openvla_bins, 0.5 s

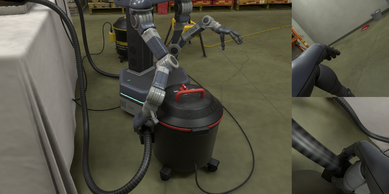R 2 172 1160, 32 65 69, -94 29 17, 25, tips 14 20 123, 24 58 124, 6 62 125, -10 44 55, -22 42 51. L 536 -326 1503, 34 94 5, -53 15 83, 96, tips 15 12 123, 21 -106 124, 4 -106 125, -13 -107 122, -28 -104 102. Camera 1015, -1 -85 -52

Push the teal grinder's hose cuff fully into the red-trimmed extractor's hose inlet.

128 118 121 128 128 128 28 128 128 128 128 128 128 128 128 128 128 128 128 128 128 128 128 128 128 128 128 128 255 128 128 128 128 128 128 128 128 128 128 128 128 128 128 128
